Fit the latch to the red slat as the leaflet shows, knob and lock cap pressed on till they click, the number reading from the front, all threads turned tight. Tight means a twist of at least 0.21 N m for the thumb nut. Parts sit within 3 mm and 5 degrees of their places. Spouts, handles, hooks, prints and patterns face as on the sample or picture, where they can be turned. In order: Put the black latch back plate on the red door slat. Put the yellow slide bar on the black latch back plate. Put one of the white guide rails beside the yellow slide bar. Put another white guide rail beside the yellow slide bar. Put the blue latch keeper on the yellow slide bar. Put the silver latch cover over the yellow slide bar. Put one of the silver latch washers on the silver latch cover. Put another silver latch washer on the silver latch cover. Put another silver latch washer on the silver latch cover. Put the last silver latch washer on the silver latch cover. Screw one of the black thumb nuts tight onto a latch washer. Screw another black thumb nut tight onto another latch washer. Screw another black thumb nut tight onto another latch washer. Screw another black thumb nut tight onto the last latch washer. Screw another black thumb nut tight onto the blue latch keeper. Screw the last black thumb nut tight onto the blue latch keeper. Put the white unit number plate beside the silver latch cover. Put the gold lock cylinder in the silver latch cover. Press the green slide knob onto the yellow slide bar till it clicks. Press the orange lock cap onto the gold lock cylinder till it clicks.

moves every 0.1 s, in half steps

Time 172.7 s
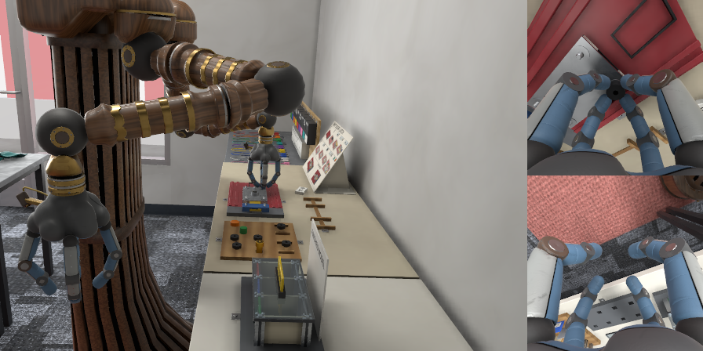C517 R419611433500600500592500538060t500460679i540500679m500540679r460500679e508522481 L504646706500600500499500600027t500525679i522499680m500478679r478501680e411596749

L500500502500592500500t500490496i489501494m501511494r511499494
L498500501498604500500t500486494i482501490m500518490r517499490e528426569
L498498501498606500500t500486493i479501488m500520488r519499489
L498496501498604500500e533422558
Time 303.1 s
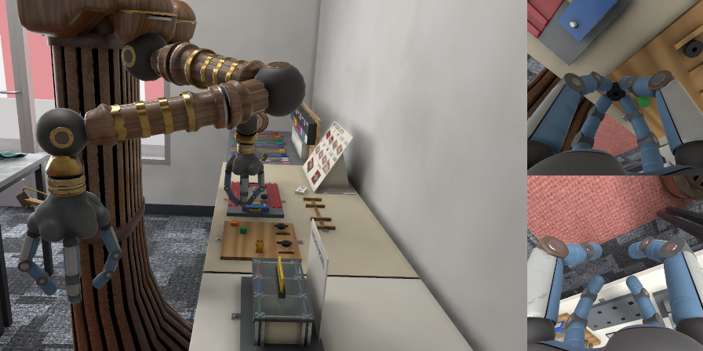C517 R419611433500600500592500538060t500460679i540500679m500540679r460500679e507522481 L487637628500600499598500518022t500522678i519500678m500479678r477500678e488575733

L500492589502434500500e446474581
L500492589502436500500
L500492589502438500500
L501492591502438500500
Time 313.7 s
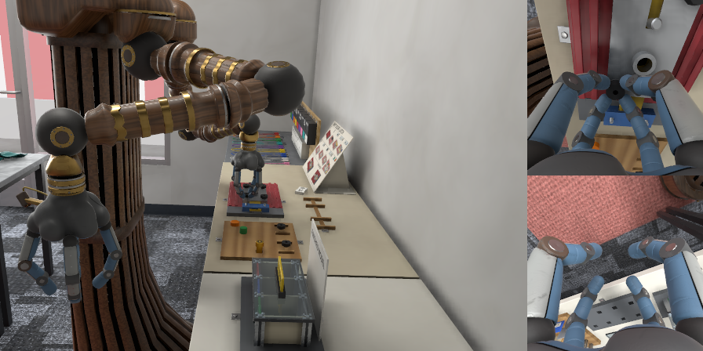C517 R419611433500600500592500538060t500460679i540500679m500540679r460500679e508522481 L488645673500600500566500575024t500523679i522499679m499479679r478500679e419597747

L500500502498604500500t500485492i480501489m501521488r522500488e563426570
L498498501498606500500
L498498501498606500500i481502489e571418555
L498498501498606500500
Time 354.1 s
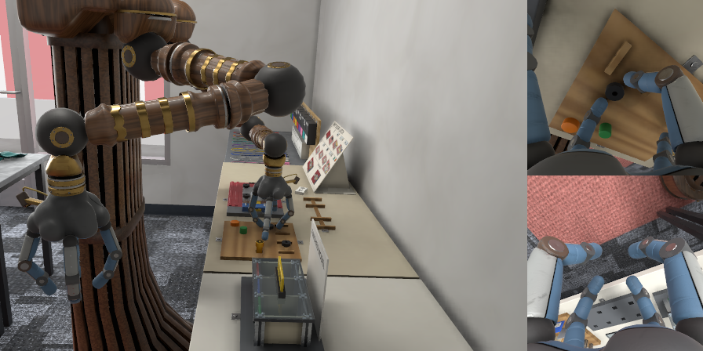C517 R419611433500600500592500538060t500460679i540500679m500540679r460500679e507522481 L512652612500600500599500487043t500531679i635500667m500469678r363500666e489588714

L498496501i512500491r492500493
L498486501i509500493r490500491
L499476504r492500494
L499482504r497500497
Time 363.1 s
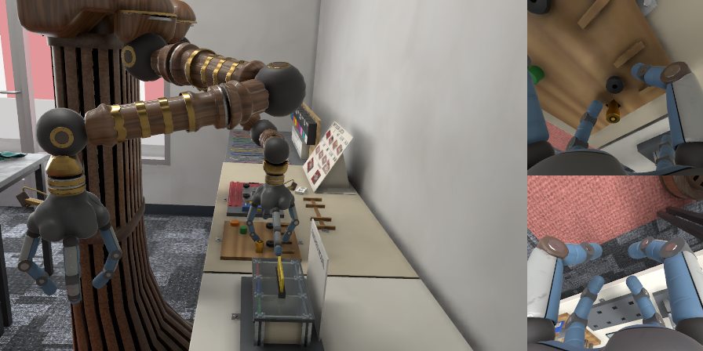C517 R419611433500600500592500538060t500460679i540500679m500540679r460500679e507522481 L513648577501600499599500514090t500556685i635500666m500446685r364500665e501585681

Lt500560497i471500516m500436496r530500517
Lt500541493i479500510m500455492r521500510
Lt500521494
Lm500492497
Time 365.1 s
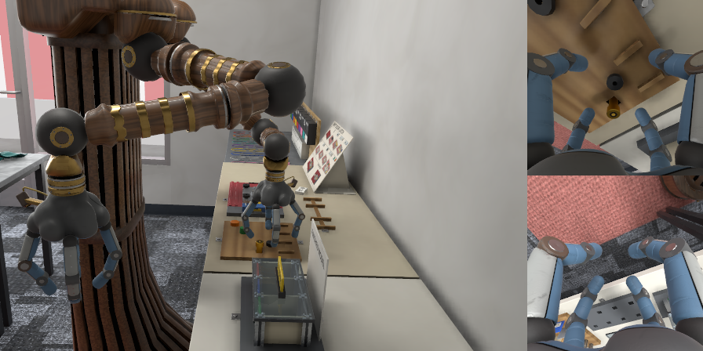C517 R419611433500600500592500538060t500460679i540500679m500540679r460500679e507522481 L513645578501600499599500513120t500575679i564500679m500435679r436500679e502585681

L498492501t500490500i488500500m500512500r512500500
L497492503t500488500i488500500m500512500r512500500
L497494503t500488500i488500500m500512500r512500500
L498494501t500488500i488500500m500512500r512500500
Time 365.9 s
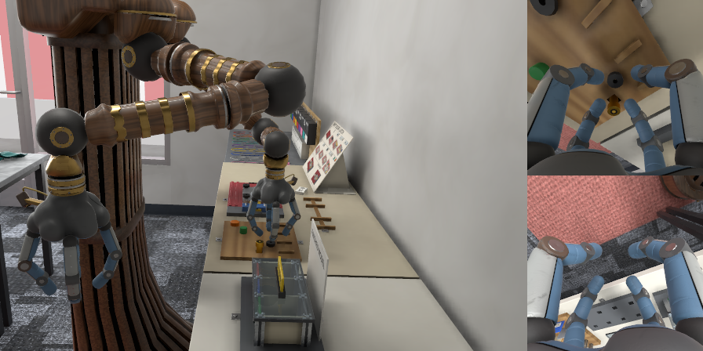C517 R419611433500600500592500538060t500460679i540500679m500540679r460500679e507522481 L513644578500600499599500513057t500543679i534500679m500466679r466500679e503584681

Lt500487500i496500500m500504500r504500500
L497502503t500491496i485500494m500515494r515500494
L497502503t500498500i499500500m500501500r501500500
L498502501t500499501
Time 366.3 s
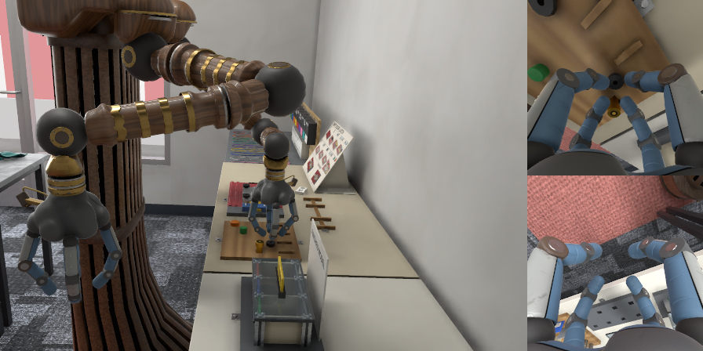C517 R419611433500600500592500538060t500460679i540500679m500540679r460500679e507522481 L513645578500600499599500513040t500533678i527500677m500473677r473500677e502584682

L498502501
L498502501
L498502501i501500500m500499500
hold
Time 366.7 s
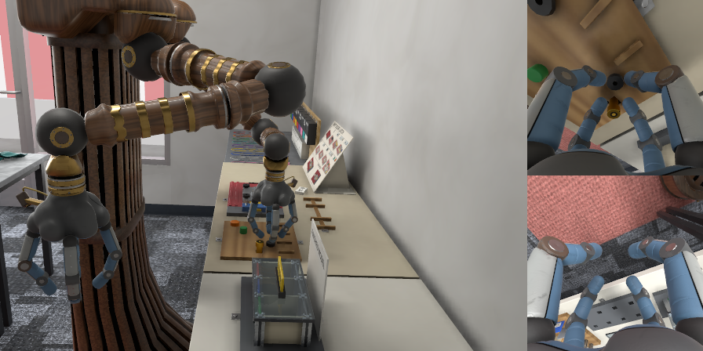C517 R419611433500600500592500538060t500460679i540500679m500540679r460500679e507522481 L513645578500600500599500513044t500532679i531500679m500469679r469500679e502584682

hold
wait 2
L500504502501500502500
L500510502501498502500
L498518501
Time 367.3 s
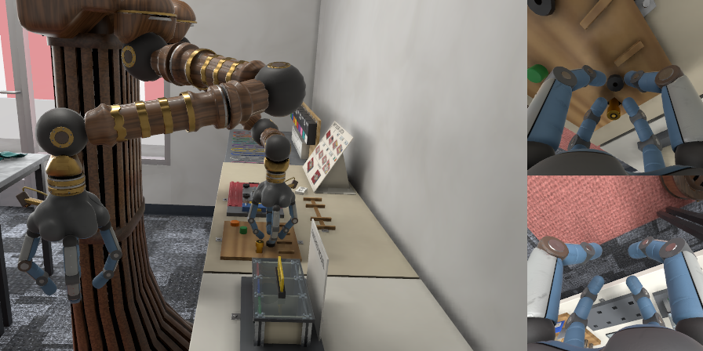C517 R419611433500600500592500538060t500460679i540500679m500540679r460500679e507522481 L513646578499600500599501514044t500532679i531500679m500468679r468500679e502585681

L497522503
L498518501
L498514501
L498512501
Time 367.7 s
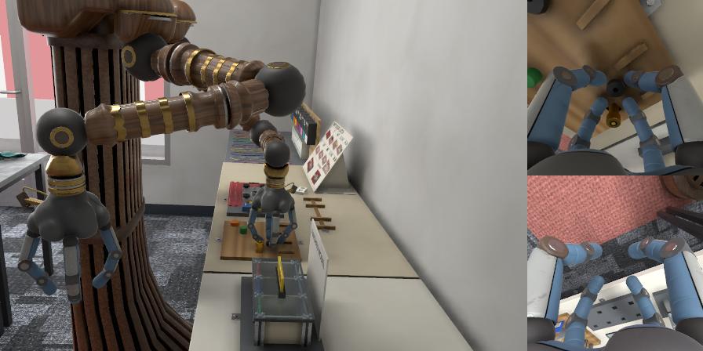C517 R419611433500600500592500538060t500460679i540500679m500540679r460500679e507522481 L513651578499600500599501514044t500532679i531500679m500468679r468500679e501586681

L500508502
hold
hold
hold
Lt500494500i495500500m500505500r506500500
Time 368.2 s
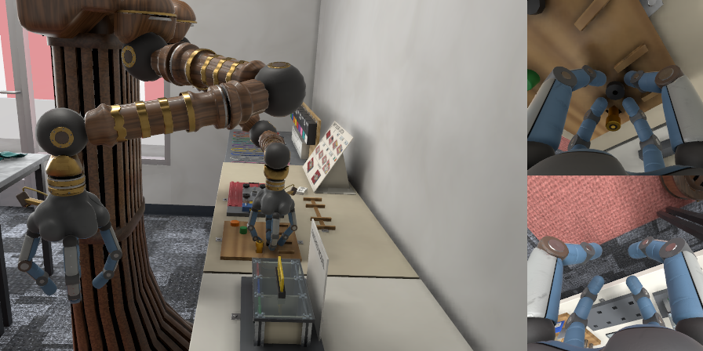C517 R419611433500600500592500538060t500460679i540500679m500540679r460500679e507522481 L513652578499600500599501514043t500532679i531500679m500469679r469500679e501586681

hold
Lt500494500i495500500m500505500r506500500
Lt500494500i494500500m500506500r506500500
Lt500494500i495500500m500505500r506500500
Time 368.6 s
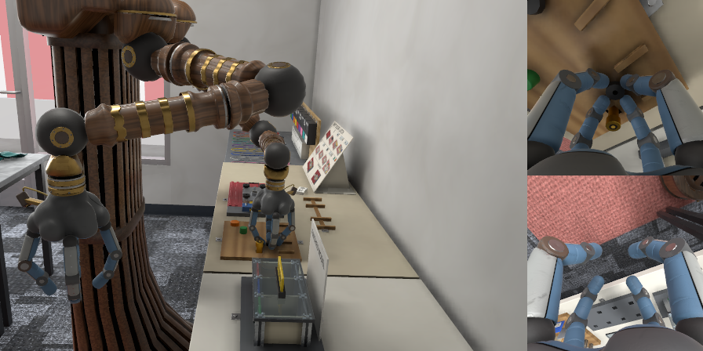C517 R419611433500600500592500538060t500460679i540500679m500540679r460500679e507522481 L513652578499600500599501514028t500523679i525500679m500475679r476500680e501586681

Lt500494500i494500500m500506500r506500500
Lt500498499i494500499m500501499r507500499
Lt500496498i494500497m500506497r506501497
Lt500490494i487500492m500514492r514501492
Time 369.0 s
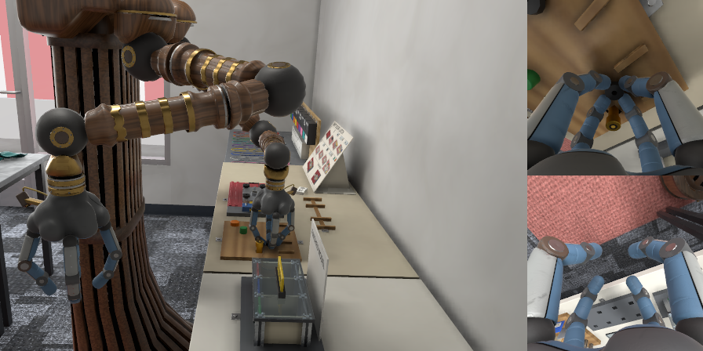C517 R419611433500600500592500538060t500460679i540500679m500540679r460500679e507522481 L513652578499600500599501514024t500521679i522500679m500477679r479499680e501586681

Lt500485492i480500488m500521488r521501487
L498492501i479500488m499521488
L498478501t500486492m499520489
L498464508500498500500
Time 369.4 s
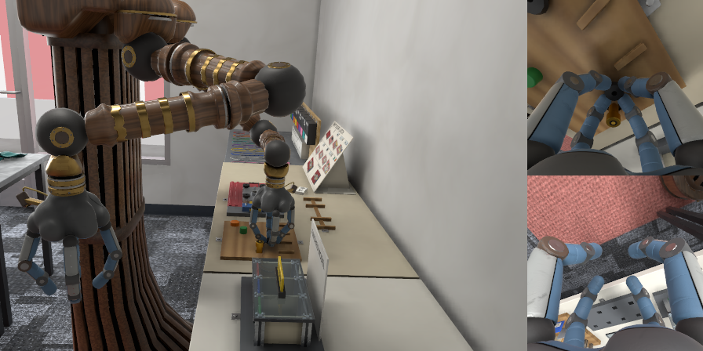C517 R419611433500600500592500538060t500460679i540500679m500540679r460500679e507522481 L513649578499600500599501514022t500520679i522500678m501478678r480499679e501586681

L497460518500492500500
L495462536500482500500e503492528
L493466558500474500500e511476552
L493472577500466500500e514462574
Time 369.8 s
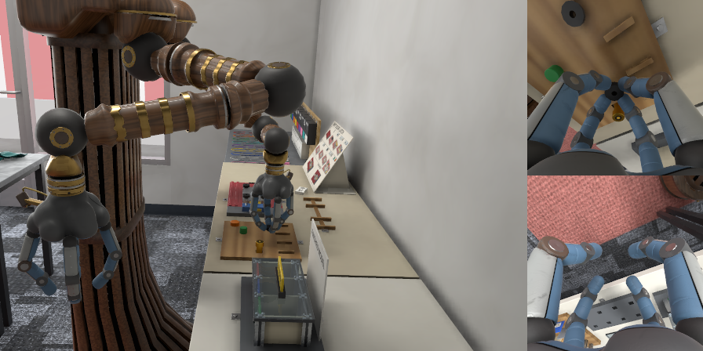C517 R419611433500600500592500538060t500460679i540500679m500540679r460500679e507522481 L512642585500600500597500526022t500520679i522500678m501478678r480499679e502583689

L491480591500460500500e499474584
L492486597502456500500e492476589
L491488599501454502500e480486588
L492486597501452502500i480498488e476484587
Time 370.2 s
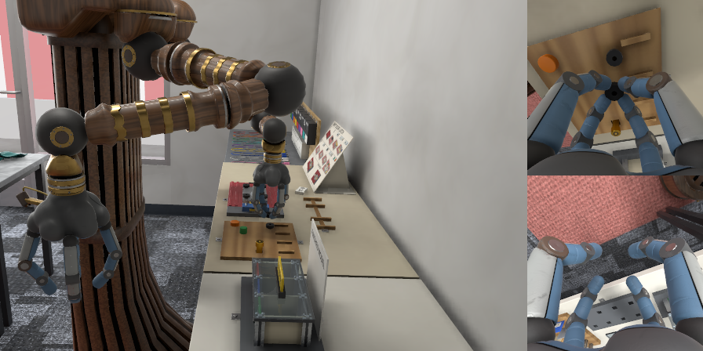C517 R419611433500600500592500538060t500460679i540500679m500540679r460500679e507521481 L510638608500600499580500559022t500520679i522500678m501478678r480499679e500578709

L490488596501450502500e474478586
L492488597502450500500e462488583
L492488595502452500500
L492488597502452500500
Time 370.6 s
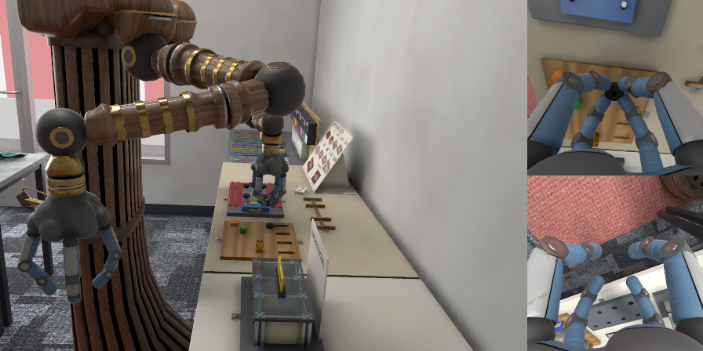C517 R419611433500600500592500538060t500460679i540500679m500540679r460500679e507522481 L509635628501600499553500585022t500520678i521500678m500478678r480499679e490576728

L491488599502452500500
L491492593501456502500
L490496586501462502500
L492506572502470500500
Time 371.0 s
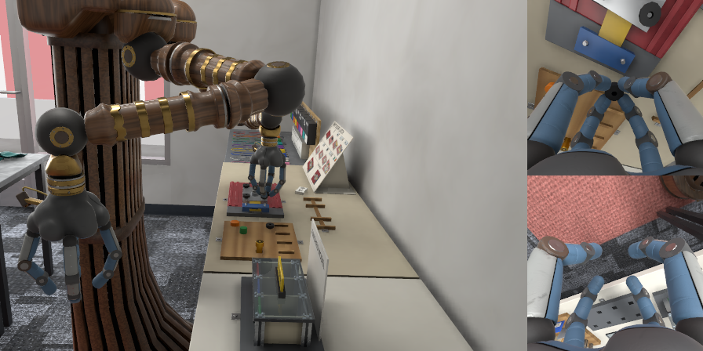C517 R419611433500600500592500538060t500460679i540500679m500540679r460500679e507522481 L507634648500600499524501597022t500520678i521500678m500478678r480499679e474578744

L494518554502476500500
L497524534500484500500
L498528516500490500500
L499522506502494500500i480499489m498520490r520502488
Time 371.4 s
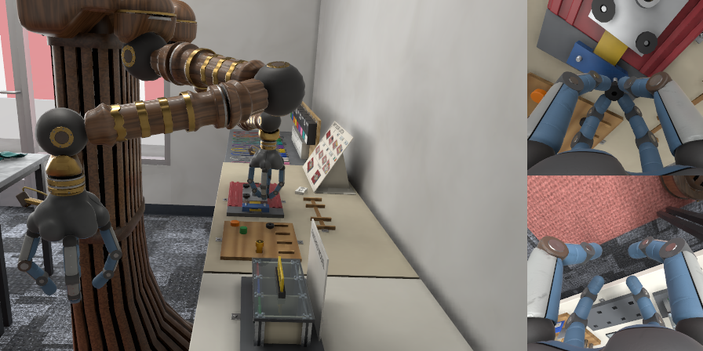C517 R419611433500600500592500538060t500460679i540500679m500540679r460500679e507522481 L507640654500600499513501599022t500520678i521500678m500478678r480499679e465579749

L498510501
L498502501
hold
hold
L499504504498498500500
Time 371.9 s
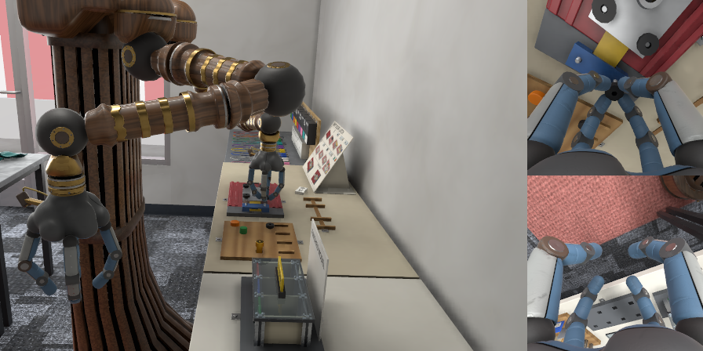C517 R419611433500600500592500538060t500460679i540500679m500540679r460500679e507522481 L507641654500600500513500599022t500520678i521500678m500478679r480500679e465580749

L501510504
L499514504
L498518501500500498500
L498516501
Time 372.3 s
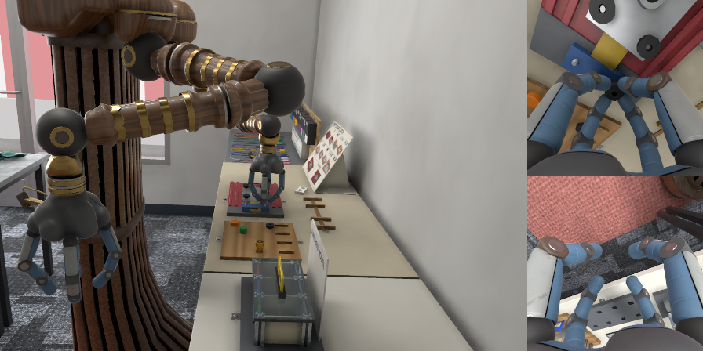C517 R419611433500600500592500538060t500460679i540500679m500540679r460500679e507522481 L507644654500600500512500599022t500520678i521500678m500478679r480500679e464581749

L498512501
hold
hold
L499500504500546500500
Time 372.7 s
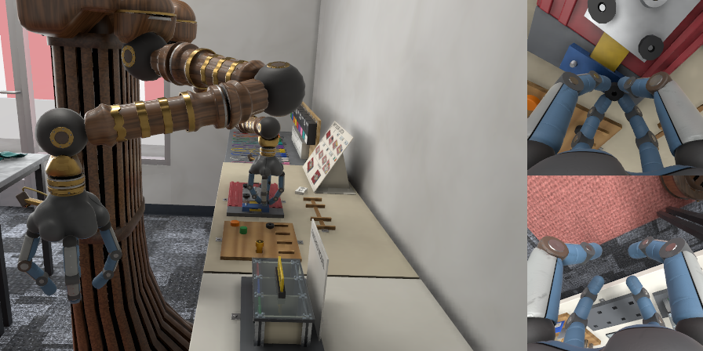C517 R419611433500600500592500538060t500460679i540500679m500540679r460500679e507522481 L507645654501600500512500599022t500519678i521499678m500478679r480500679e463581749

L499500504500592500500e550434521
L499502504500608500500i481500490m500520489r521500488
L499500504500610500500
L497500503500610500500
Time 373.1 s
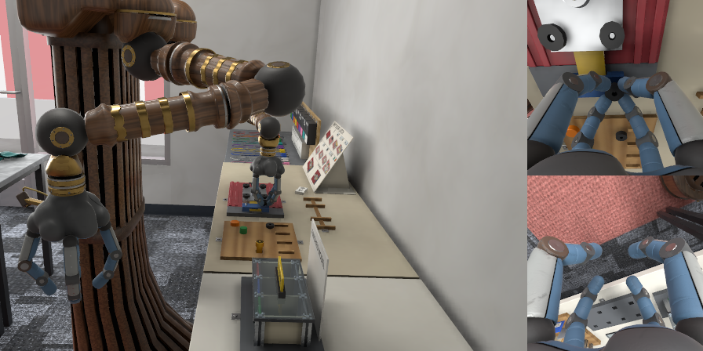C517 R419611433500600500592500538060t500460679i540500679m500540679r460500679e507522481 L507645654500600500577500564022t500519678i521499678m499478679r479500679e475565753

L497500503500610500500
L497500503500610502500
L497500505500610502500
L497500505500610500500
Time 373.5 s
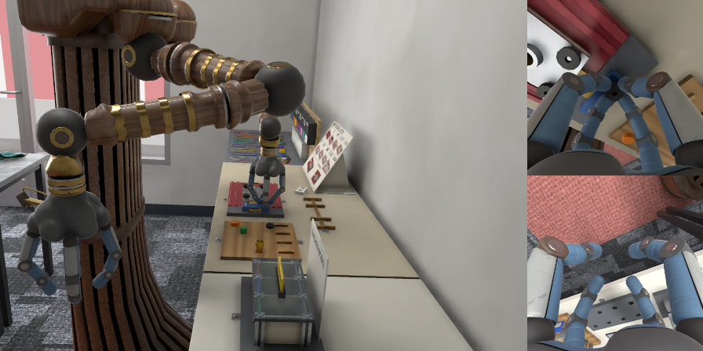C517 R419611433500600500592500538060t500460679i540500679m500540679r460500679e507522481 L507645654499600499599500487022t500520678i521499678m499478679r479500679e488546753

L497500505500612500500e546430483
L497500505500612500500
L499500506500610500500
L499500506500610500500
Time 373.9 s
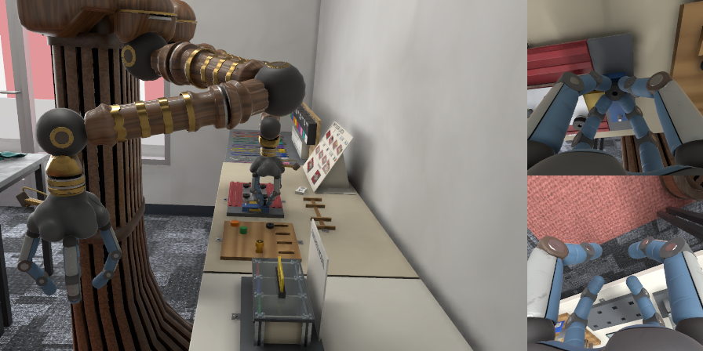C517 R419611433500600500592500538060t500460679i540500679m500540679r460500679e507522481 L507645654500600500556500417022t500520679i521500678m499478678r479500679e498531748

L499500506500610500500i482500490m502519490r522498488
L498500508500610500500
L498500508500610500500
L500500506502610500500
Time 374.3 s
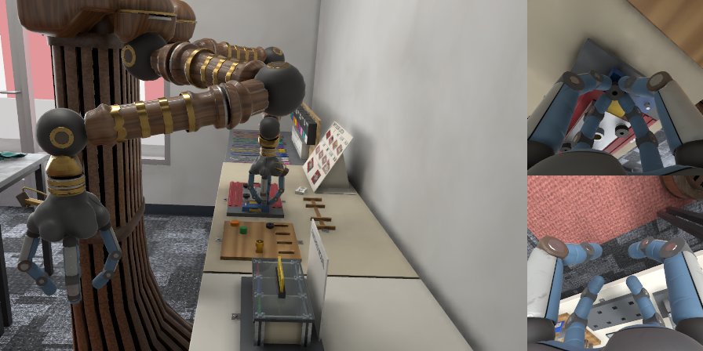C517 R419611433500600500592500538060t500460679i540500679m500540679r460500679e507522481 L507645654500600500476500403022t500521679i521501678m501479678r480500679e506516740

L500500506502610500500
L500500506500610500500m499518490r521500488
L500500506500610500500
L500500506500610500500i480498489
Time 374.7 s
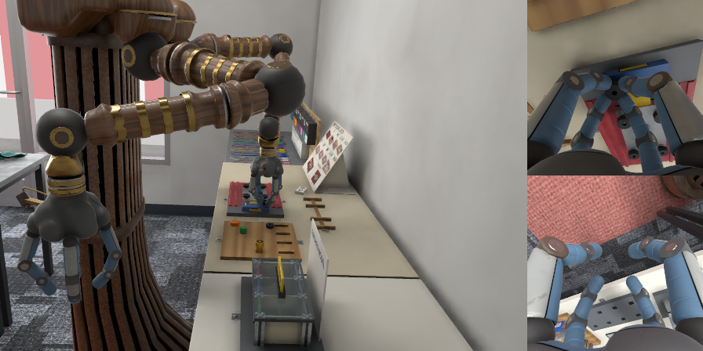C517 R419611433500600500592500538060t500460679i540500679m500540679r460500679e507522481 L507645654500600500412500453022t500520679i522501678m501479678r480500679e513502728

L501500504502608500500e530440423
L501500504502606500500
L501498504500602500500
L501498504500598500500e511472457
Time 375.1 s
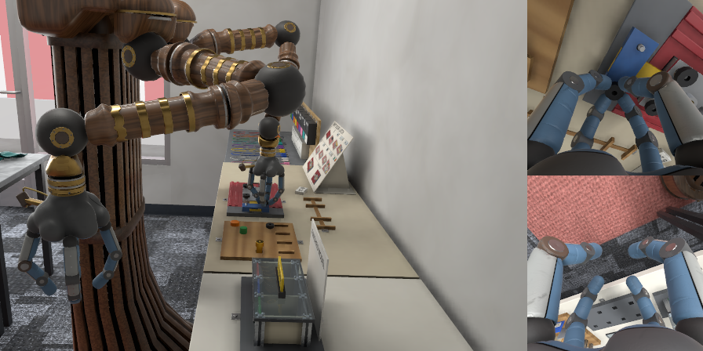C517 R419611433500600500592500538060t500460679i540500679m500540679r460500679e507522481 L507645654500600500405500530022t500520679i522501678m501479678r480500679e518490714

L501500504500598500500e504492483
L499500504500596500500e501498494
L499498504500596498500i480498489m498519490e501500496
L499498504500584498500e500500498
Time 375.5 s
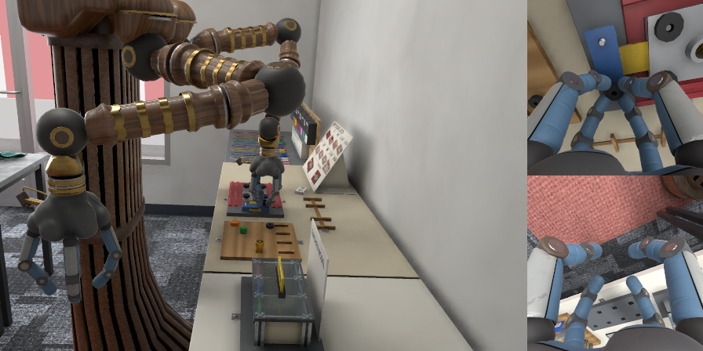C517 R419611433500600500592500538060t500460679i540500679m500540679r460500679e507522481 L507645654500600500449501586022t500520678i522500679m501478679r480499679e519489712

L499500504500548500500
hold
hold
hold
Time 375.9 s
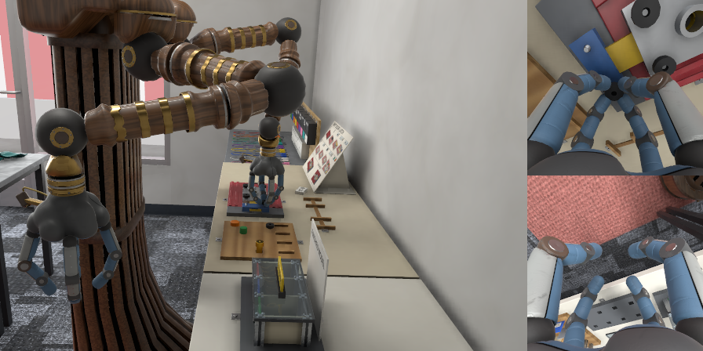C517 R419611433500600500592500538060t500460679i540500679m500540679r460500679e507522481 L507646654500600499469501595022t500520678i522500678m501478679r480499679e519489712

L500498502500498498500t500491496i487499493m499514493r514501493e498512508
L498496500500496498500t500498499i497500498m500503498r503500498e497512520
L498496501500494500500t500501500i501500500m500499500r499500500e497510514
L498496501500490500500m500499500r499500500
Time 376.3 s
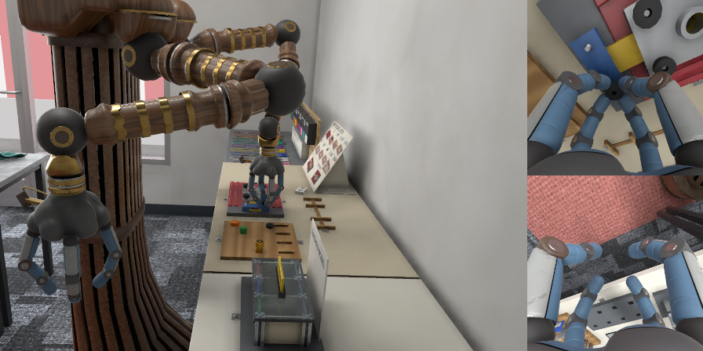C517 R419611433500600500592500538060t500460679i540500679m500540679r460500679e507522481 L507645654500600500466500594025t500521679i523500679m501476679r479499679e518491715

L498496500500478500500t500502500i501500500m499499500r499500500
L498498501500462500500t500502499i502500499m499498499r498500499
L498500501500434500500t500506499i506499499m499495499r494500499
L498500501500406500500t500506500m500496500r494501500
